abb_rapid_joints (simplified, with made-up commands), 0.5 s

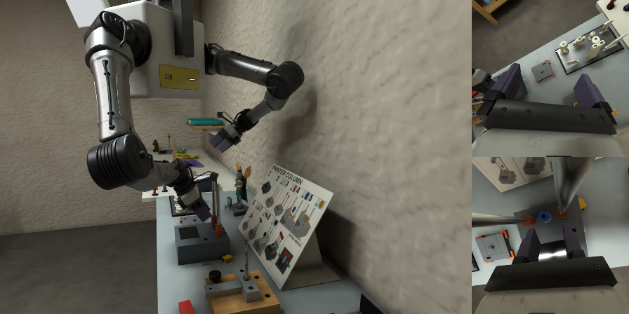R joints 34 28 -117 116 -14 -69 -98, 188 -26 139, 41 35 -84, 63 -78 -2, 42. L joints 78 -14 144 141 -90 -59 65, 57 278 322, -65 -40 -64, -20 91 -37, 94. Torso joints 699. Camera 725 -807 505, -46 87 -18, 88 47 0
T_ROB_R: MoveAbsJ [33.6,27.5,-117.0,115.9,-14.1,-69.0,-97.6], v10, fine, tool0;
T_ROB_R: g_MoveTo 42.5;
T_ROB_L: MoveAbsJ [78.5,-14.2,144.4,140.7,-90.2,-59.5,65.2], v10, fine, tool0;
T_ROB_L: g_MoveTo 94.0;
Set_torso [699.4];

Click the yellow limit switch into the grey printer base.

T_ROB_R: MoveAbsJ [29.7,33.0,-103.9,112.9,6.2,-71.1,-79.1], v150, fine, tool0;
T_ROB_R: g_MoveTo 53.6;
T_ROB_L: MoveAbsJ [78.5,-14.2,144.4,140.6,-90.3,-59.4,65.3], v10, fine, tool0;
